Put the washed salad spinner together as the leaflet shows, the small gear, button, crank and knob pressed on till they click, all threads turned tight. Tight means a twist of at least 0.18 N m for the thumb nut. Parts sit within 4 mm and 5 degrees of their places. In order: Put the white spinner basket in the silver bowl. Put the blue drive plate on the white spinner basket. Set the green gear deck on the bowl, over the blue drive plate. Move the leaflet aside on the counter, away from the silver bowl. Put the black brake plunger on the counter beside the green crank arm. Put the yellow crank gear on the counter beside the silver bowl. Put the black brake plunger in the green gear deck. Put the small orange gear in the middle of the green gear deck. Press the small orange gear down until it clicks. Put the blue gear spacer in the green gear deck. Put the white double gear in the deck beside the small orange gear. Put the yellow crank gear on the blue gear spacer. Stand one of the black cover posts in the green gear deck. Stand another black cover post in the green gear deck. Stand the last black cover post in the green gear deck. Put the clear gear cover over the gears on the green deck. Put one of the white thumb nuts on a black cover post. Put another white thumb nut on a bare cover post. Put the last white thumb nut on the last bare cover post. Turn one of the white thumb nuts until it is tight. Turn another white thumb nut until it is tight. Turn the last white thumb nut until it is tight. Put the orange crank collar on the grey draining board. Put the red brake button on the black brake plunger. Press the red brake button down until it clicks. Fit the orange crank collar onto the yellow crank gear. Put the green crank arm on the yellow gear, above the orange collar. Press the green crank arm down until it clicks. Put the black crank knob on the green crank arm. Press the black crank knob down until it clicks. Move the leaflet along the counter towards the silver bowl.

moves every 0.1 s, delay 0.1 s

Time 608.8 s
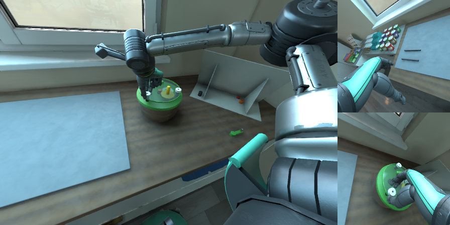C544 R485571352500600504520496598032t515523625i523570626m507570626r490541565l478539559e565506324 L368557233499600500590501457096t515512623i521394624m504394625r487393622l472396602e402571166 E465535

R500499500500491500500
R500499500500488501500
R500500500500488501500t500504500i500496500m500496500
R500500500500493500500t500506500i500494500m500494500
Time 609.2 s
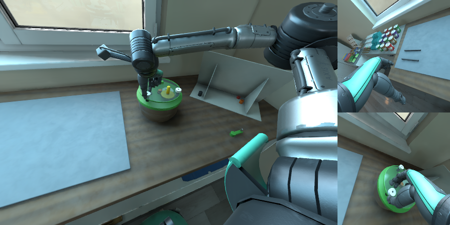C544 R485571352499600503507497600031t515523625i523570626m507570626r490541566l478539560e568507323 L368557233499600500590501457096t515512623i521394624m504394625r487393622l472396602e402571166 E465535

Ri500494500
Rt500501500i500494500m500494500
R500500500t500507498i500497499m499497499
Rt501518494i499493497m499493496r500500498l501501498
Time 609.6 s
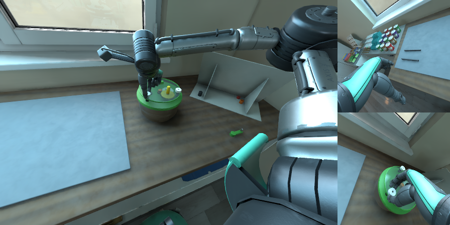C544 R485571352499600504503496600022t515526625i524562626m507564626r490541566l478539560e570508323 L368557233499600500590501457096t515512623i521394624m504394625r487393622l472396602e402571166 E465535

Rt502526491i499491496m499490494r500500497l501501497
Rt502525491i499491497m500489495
Rt502526491i498491497m500488495r500500497l501500497
Rr500500497
R501499501500501500500l500500498
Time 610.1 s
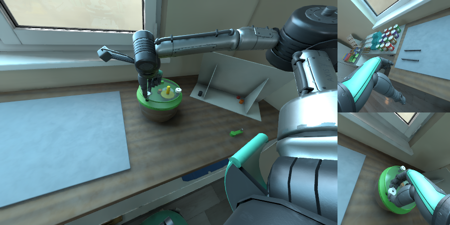C544 R485571352499600503503497600017t516530624i524560624m506563625r490541563l479540556e570508323 L368557233499600500590501457096t515512623i521394624m504394625r487393622l472396602e402571166 E465535

R501499501500510500500r500500497l500500498
R501499501500521500500e479491503
R501500502501526500500r500501497l500501498
R501499501501526500500t502527490i499489496m499485494l500501498
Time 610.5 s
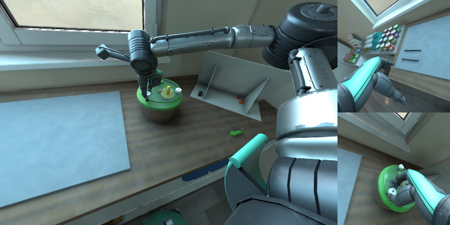C544 R485571352499600503516497599016t515530624i523559624m507564625r491540559l479539554e566507324 L368557233499600500590501457096t515512623i521394624m504394625r487393622l472396602e402571166 E465535

R502500501500517499500
Rt505526490i499491497m499484493r499501498l500501499
hold
Rt507527490i498494498r499501499l500501499
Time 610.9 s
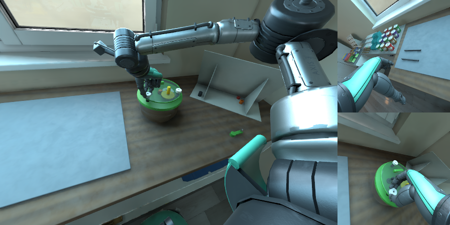C544 R485571352500600504539496592014t512531624i524556624m507564625r490542557l479541552e559506325 L368557233500600500590501457096t515512623i521394624m504394625r487393622l472396602e402572166 E465535

R502500501500502500500
R502500501500511500500
R502500501500521500500t508526490r500501499
R502500501500527500500e477497501
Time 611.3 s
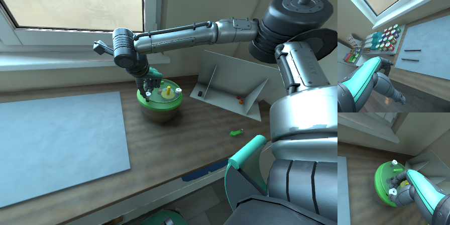C544 R485571353500600504544497590015t511530624i523557624m507564625r490542556l478542551e557506325 L368557233499600500590501457096t515512623i521394624m504394625r487393622l472396602e402572166 E465535

R503499501500526499500t510525491i499495498m498485494
R503499501500517499500
Rt512524492i499497499
Rt512523492
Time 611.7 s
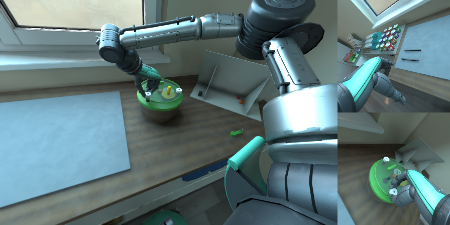C544 R485571353502600503570497572014t510531624i523555624m508564626r490543556l478542551e550505325 L368557233500600500590501457096t515512623i521394624m504394625r487393622l472396602e402571166 E465535

Rt512522492i500498499
R502500500t512521493m498486494
R502500500500496500500t512520493i500498499
R502500500500490500500t512520494
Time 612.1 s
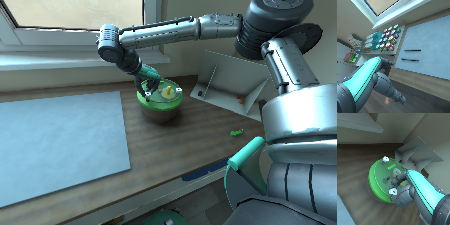C544 R485571353501600503570497571015t511530624i523556624m507564626r490543556l478542551e549505325 L368557233499600500590501457096t515512623i521394624m504394625r487393622l472396602e402571166 E465535

R502499500500487500500i499499499
R502499500500487500500t508515496m499490496
R502500500500492500500t501505499i500499500m500497499
R502500501501497500500t497499500i500499500m500501500
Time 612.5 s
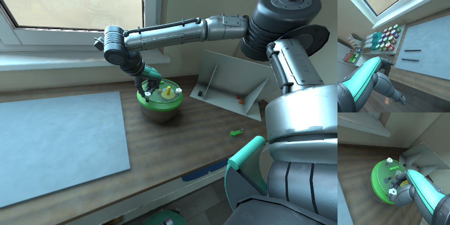C544 R485571352501600503557497582015t515530624i523557624m506563625r490543556l478542551e553505325 L368557233500600500590501457096t515512623i521394624m504394625r487393622l472396602e402571166 E465535

Ri501500500m500502500
Rt498499499i500501500m500503500
Rt499499499i500503500m500503500
Rt499496499i500507500m500506500r500499501l500499501
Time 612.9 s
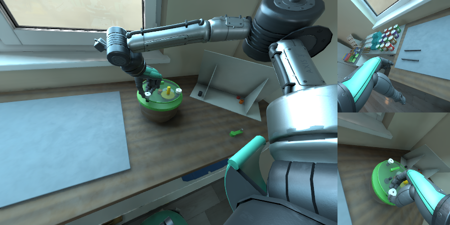C544 R485571353501600504555496584020t514527625i524558624m506565625r490543556l478542551e554505325 L368557233499600500590501457096t515512623i521394624m504394625r487393622l472396602e402572166 E465535

Rt500496500i500509501m500504500r500499502
Rt501496500i500508501r500498506l501498505
Rt502499501i500506501r500499505l501499504
Rr500499503
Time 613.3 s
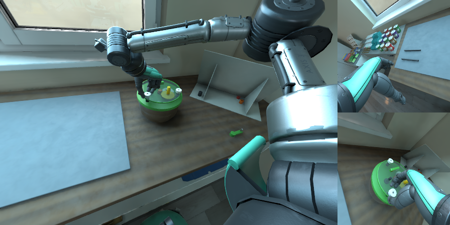C544 R485571353501600504555496583030t513523624i524566625m507570626r490541558l478540552e554505325 L368557233499600500590501457096t515512623i521394624m504394625r487393622l472396602e402571166 E465535

Rt501502500r500498503l501498503
Rr500498503l501499503
Rt500501500r500499503
hold
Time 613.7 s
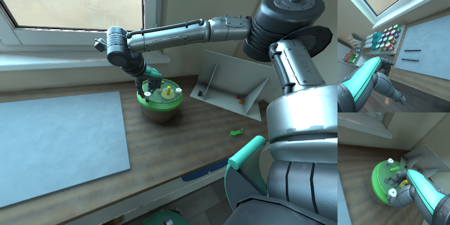C544 R485571353501600504555496583031t515524624i524569625m507570626r490539564l479538558e554505325 L368557233499600500590501457096t515512623i521394624m504394625r487393622l472396602e402571166 E465535

R500499499500498500500r500501501l500500501
R500499497499486500500r500501501l500500501
R500498496499472500500r500501501e527500496
R501499496500460501500e540503493
R501500497500454501500r500500501
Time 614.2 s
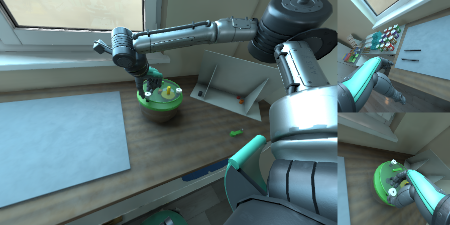C544 R485571352500600503538497592031t515524625i524569625m507570626r490540565l479539559e560505325 L368557233500600500590501457096t515512623i521394624m504394625r487393622l472396602e402571166 E465535

R501500498500451500500
R501500499500451500500
R500500499500455501500e542520486
R500500499500463501500
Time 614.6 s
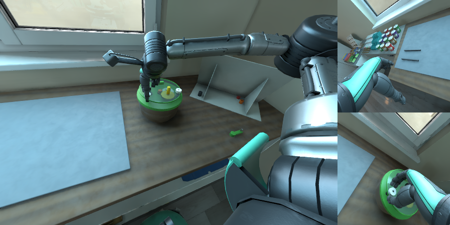C544 R485571351498600503472497596031t515524625i524569625m507570626r490540566l479539559e579512321 L368557233499600500590501457096t515512623i521394624m504394625r487393622l472396602e401572166 E465535

R500501500500478501500
R501503500
R500504500
R500504500
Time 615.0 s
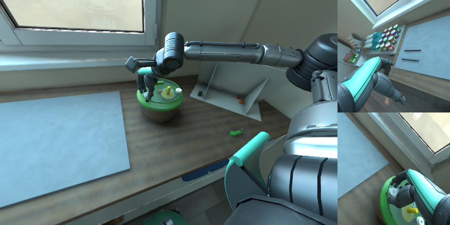C544 R485571351497600502440496580031t515524625i524569625m507570626r490540566l479539559e587516318 L368557233499600500590501457096t515512623i521394624m504394625r487393622l472396602e402572166 E465535

hold
hold
hold
R502500501t501500500
R504498502t501503500i500498500m500497500
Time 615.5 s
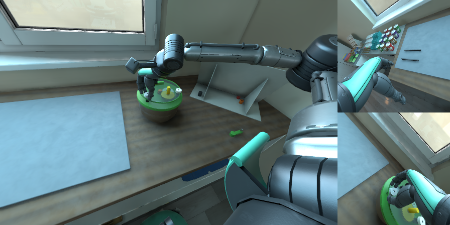C544 R485572351497600502440496580031t515524624i524569625m507570626r490540566l479539559e587516318 L368557233499600500590501457096t515512623i521394624m504394625r487393622l472396602e402572166 E465535

Rt500505500i500496500m500494500
Rt500505500
Rt500505500i500496500m500494500
Rt499500500i500496500m500495500
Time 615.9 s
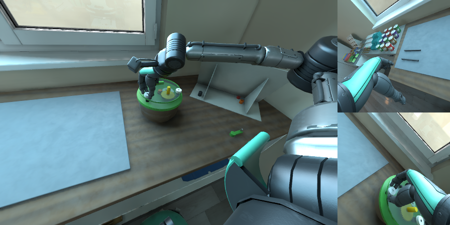C544 R486571351497600502441496580023t515528625i524566625m507565626r490540566l479539559e587517317 L368557233499600500590501457096t515512623i521394624m504394625r487393622l472396602e401571166 E465535

Ri500496500m500499499
Rt500505499i500499500m500497499
Rt502518495i499495498m499493496r500501498l500501499
Rt503527491i498491497m499488495r500500497l501500497
Rt502521493i499492497m499490496
Ri499491497m500489496r500500497l501500497
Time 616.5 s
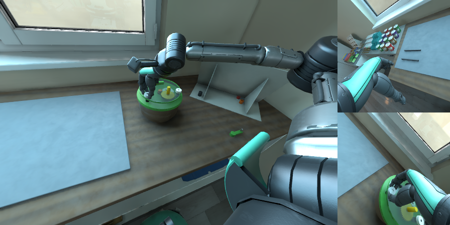C544 R486571351497600502441496580018t515530624i524563625m506563625r490541564l479539558e587517317 L368557233499600500590501457096t515512623i521394624m504394625r487393622l472396602e402571166 E465535

Rr500500497l500500497
R500499500500501500500
R500499500500510500500r500500497l500500498
R500499500500520500500
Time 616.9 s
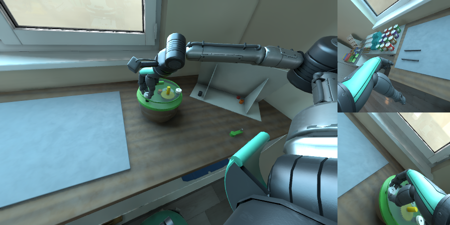C544 R486571351497600502441496581017t515531624i524563625m506563625r490540561l479539554e587517317 L368557233499600500590501457096t515512623i521394624m504394625r487393622l472396602e402571166 E465535

R500499501500526500500t503519494r500501497l500501498
R500499501500526500500t505520493m499488495e477486508
R500499501500517500500t507524492i498491497m499486494
R501499501t508527490i498490497m498485493r499501498l500501499
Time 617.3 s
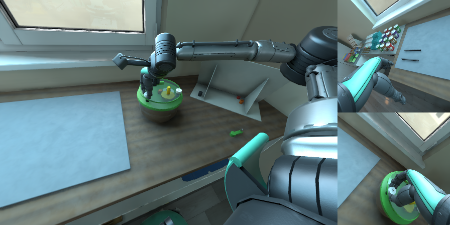C544 R486571351497600503469496595017t512530624i524562624m507564626r490541558l479540552e581513320 L368557233499600500590501457096t515512623i521394624m504394625r487393622l472396602e402571166 E465535

Rt509528489m498484493
Rl500501499
Rt509526490r500502499l500501499
R502500501500495499500t507523491i498492497m500485493
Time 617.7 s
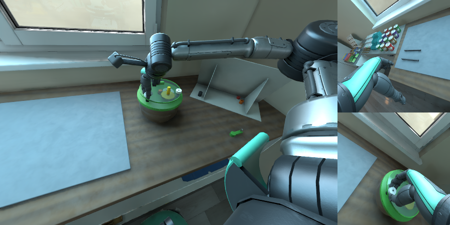C544 R485571351497600503474496597016t513531624i524561625m505564626r490541556l478541551e579512321 L368557233499600500590501457096t515512623i521394624m504394625r487393622l472396602e402572166 E465535

R502500501500489499500t507522492i498493497m500486494
R502500500500486500500t506521493i498493498
R502499500500487500500t503515495i498495498m500490496
R502499500500491500500t500505499i500498500m500497499
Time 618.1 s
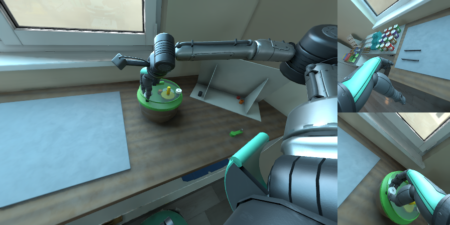C544 R486571351497600503463496593016t516531624i524562625m506563626r490543556l478542551e582514320 L368557233500600500590501457096t515512623i521394624m504394625r487393622l472396602e402572166 E465535

Rt498500500i500499500m500501500
R501500500t498499500i501500500m500502500
Rt498499500i500501500m500502500
Rt499498499i500502499m500502499
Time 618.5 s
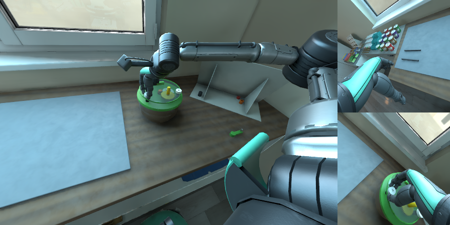C544 R486571351497600503456496590021t516529625i525563625m506565626r490543556l478542551e584515319 L368557233500600500590501457096t515512623i521394624m504394625r487393622l472396602e402572166 E465535

Rt499495500i500505500m500505500r500499501l500499501
Rt499495500i499506500r500499502l501497503
Rm500503500r500498506l500499504
Rt499499500i499502500r500499504l501499503
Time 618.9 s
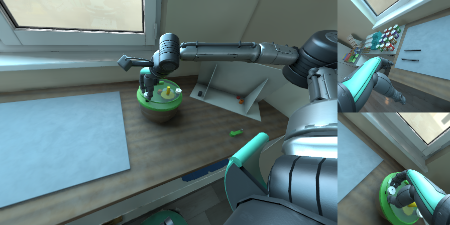C544 R486571352497600503456496590030t515524624i524569625m506570626r490542557l478540552e584515319 L368557233499600500590501457096t515512623i521394624m504394625r487393622l472396602e402572166 E465535

Rr500497504l501500506
Rr500499505
hold
Rr500501503l500500502
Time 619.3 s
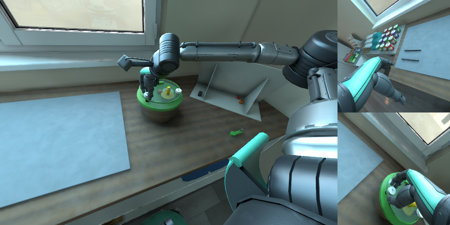C544 R486571352497600503456496590031t515524624i524570625m506570625r490540564l479539558e584515319 L368557233499600500590501457096t515512623i521394624m504394625r487393622l472396602e402572166 E465535

hold
R500498500r500500501
R500493500
R500488500
R500483500
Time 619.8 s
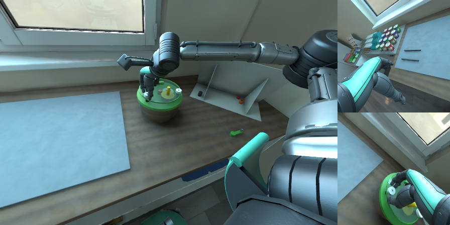C544 R486570351497600503456496590031t515524624i524570625m506570625r490540566l479539560e584515319 L368557233499600500590501457096t515512623i521394624m504394625r487393622l472396602e402572166 E465535

R500481500
R500487500
hold
R500499500
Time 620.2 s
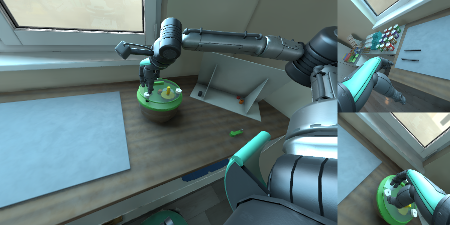C544 R486564352497600503456496590031t515524624i524570625m506570625r490540566l479539560e584514318 L368557233499600500590501457096t515512623i521394624m504394625r487393622l472396602e402572166 E465535

hold
Rt501500500i500501500
Rt515505500i501511501m500505501r500500501
Rt540525492i503538496m500526504r499500517l500499506
Rt551545477i503560483m500558496r496527548l497507529
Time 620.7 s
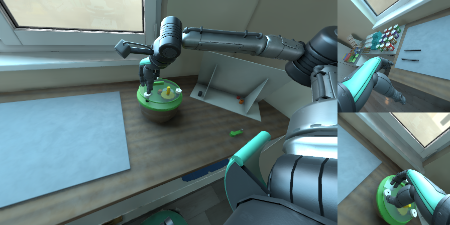C544 R486564352497600503456496590034t523526625i524576626m506572626r490540567l479539560e584514318 L368557233499600500590501457096t515512623i521394624m504394625r487393622l472396602e402572166 E465535

Rt537560461i502555476m498572480r491579547l488541544
Rt503562454i500534479m498553477r493599518l478573527
Rt490540468m498528479r496577488l482572501
Rt488518487i500507493m499507494r500533482l492540489
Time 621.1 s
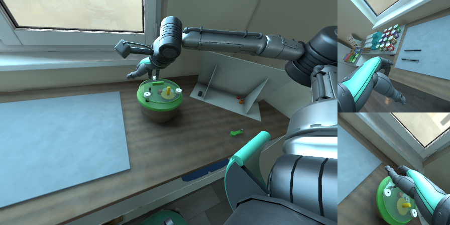C544 R486564352497600503456496590033t568594580i527637603m505646610r482623615l462590605e584514318 L368557233499600500590501457096t515512623i521394624m504394625r487393622l472396602e402572166 E465535

Rt493502502i501500500m500492506r500509492l499512492
Rt495492511i502491508m500448523r501479512l500496503
Rt489485516i502476518m501402501r505423512l508459512
Rt481480516i502478516m501403454r507399475l517426490
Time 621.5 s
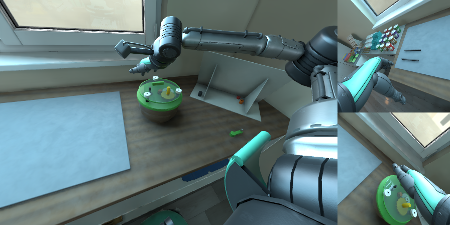C544 R486564352497600503456496590014t555599581i528635605m504620624r483629611l459612595e584514318 L368557233499600500590501457096t515512623i521394624m504394625r487393622l472396602e402572166 E465535

Rt478483510i501480512m501442440r506424442l518431460
Rt485493503i500489506m500485455l515464451
Rt494497499
Rt499497502m500500495
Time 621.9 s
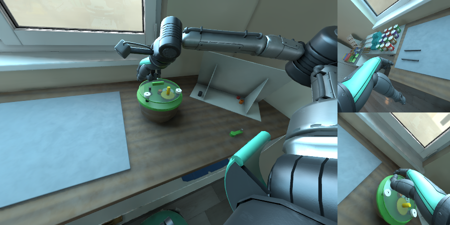C544 R486564352497600503456496590000t533581594i529611621m505541567r490537562l478537560e584514318 L368557233499600500590501457096t515512623i521394624m504394625r487393622l472396602e402572166 E465535

R501498500t500497501r500501498l500500497e502496498
R504492501500501501500
R508486502500502501500m500500499
R519486504500505501500l500501499
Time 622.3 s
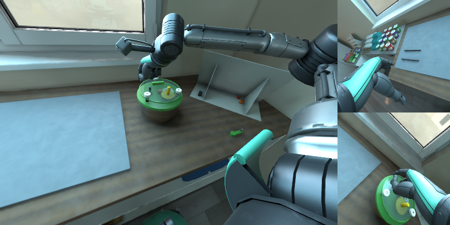C544 R487562352496600503457496590000t533578595i529610622m505541564r490538559l478537555e585512317 L368557233500600500590501457096t515512623i521394624m504394625r487393622l472396602e402571166 E465535

R531491507499508502500
R541498510499512504500
R547505512500516504500
R548511512500518504500
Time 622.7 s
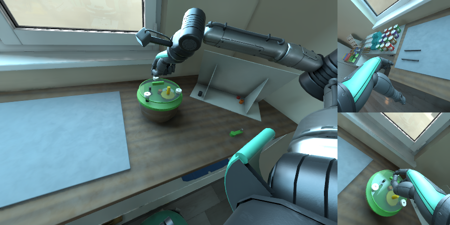C544 R500559355493600503469495595000t533578595i529610622m505540564r490538559l478538554e594519313 L368557233500600500590501457096t515512623i521394624m504394625r487393622l472396602e402572166 E465535

R546513511500518504500
R542514510501519504500
R540513509501519504500
R538513509501518504500
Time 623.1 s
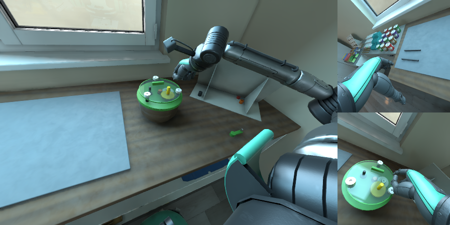C544 R519564360487599506496493600000t533578595i529610622m505540564r490538559l478538554e605532303 L368557233500600500590501457096t515512623i521394624m504394625r487393622l472396602e402572166 E465535

R537513509502518504500
R535513508502519504500
R535513507502519504500
R534512508503518504500
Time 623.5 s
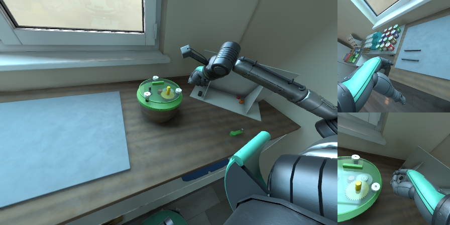C544 R534569364483598512523492597000t533578595i529610622m505540564r490538559l478538554e611540294 L368557233499600500590501457096t515512623i521394624m504394625r487393622l472396602e402572166 E465535

R534512508503518504500e506516482
R533512508504519503500e505515484
R533513507504519503500
R533513507504518503500
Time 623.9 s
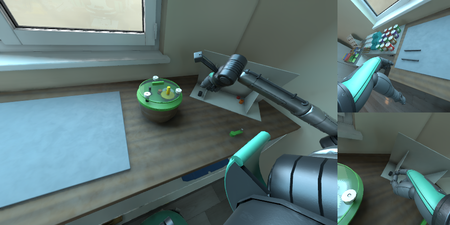C544 R548575368482596522548489587000t533578595i529610622m505540564r490538559l478538554e613547287 L368557233499600500590501457096t515512623i521394624m504394625r487393622l472396602e402572166 E465535

R535513508504518503500
R535512508504519502500
R535513508504519502500e501506492
R536513508504518502500e500508492
